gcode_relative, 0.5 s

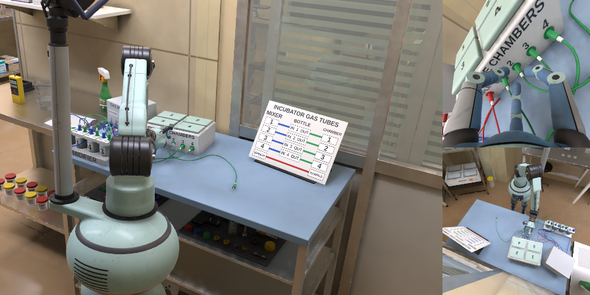R 595 225 63, 88 -6 -48, -48 -23 -85, 29, tips 0 -22 147, 21 13 147, -19 11 147. Base. Camera -1013 -704 897, 84 35 -42, 41 -91 5

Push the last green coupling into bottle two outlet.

G91 G1 X-12.0 Y-14.2 Z30.5 A-12.7 B13.1 C16.2 S27.5
